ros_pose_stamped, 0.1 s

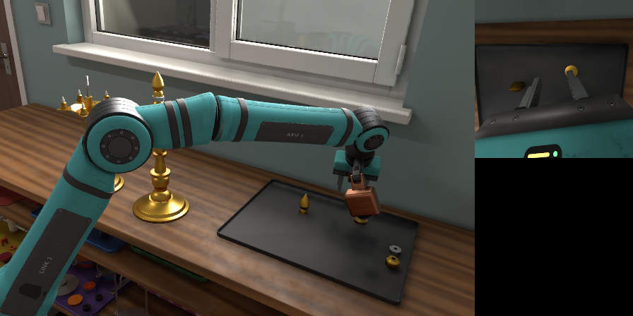R 507 -786 107, 40 -6 -92, -14 -99 0, 50. Base. Camera -474 -572 622, 90 9 -42, 13 -99 6
pose: {position: {x: 0.5065, y: -0.7861, z: 0.1067}, orientation: {x: 0.976, y: -0.071, z: 0.204, w: 0.016}}
gripper: {position: 0.0496}
base: {forward: 0.0000, left: 0.0000, turn_left: 0.000}

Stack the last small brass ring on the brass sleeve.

pose: {position: {x: 0.5037, y: -0.8282, z: 0.0695}, orientation: {x: 0.974, y: -0.085, z: 0.207, w: 0.019}}
base: {forward: 0.0000, left: 0.0001, turn_left: 0.000}
